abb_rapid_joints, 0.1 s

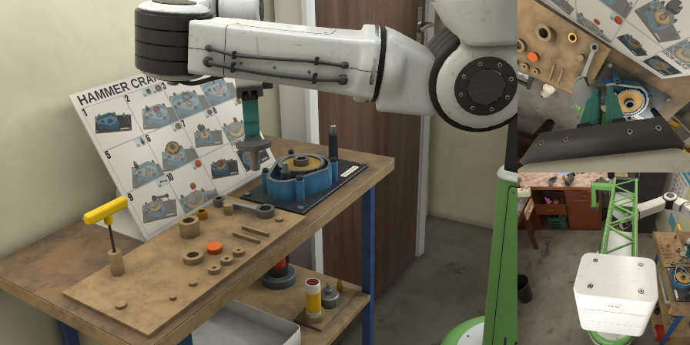R joints 54 98 92 92 -98 -88 77, 227 -481 1023, 0 0 -100, -68 -73 0, 13. Torso joints 404. Base. Camera 983 283 1376, -65 -65 -38, -68 73 -7
MoveAbsJ [54.2,98.0,92.0,92.2,-97.9,-87.8,77.0], vmax, fine, tool0;
g_MoveTo 13.3;
Set_torso [403.8];
Set_base [0.0,0.0,0.0];

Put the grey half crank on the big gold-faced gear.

MoveAbsJ [58.9,98.0,91.4,91.0,-97.9,-88.5,83.0], vmax, fine, tool0;
g_MoveTo 0.0;
Set_base [0.1,0.0,0.0];
